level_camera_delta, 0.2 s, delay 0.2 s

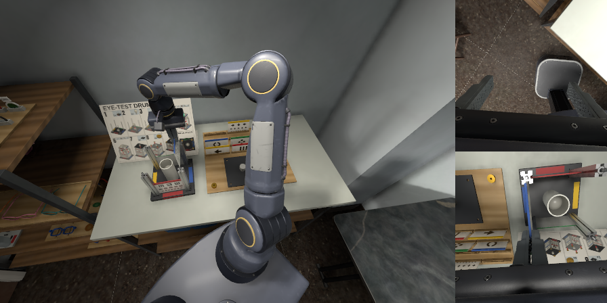R -201 483 440, 0 100 0, -98 0 -18, 2. L -548 428 36, 0 100 0, 74 0 67, 110. Base. Head -42 52. Camera 1602, 0 79 62, 100 0 0

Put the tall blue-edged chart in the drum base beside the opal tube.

R500507501500500500498 L500500500500500500500 B500500500
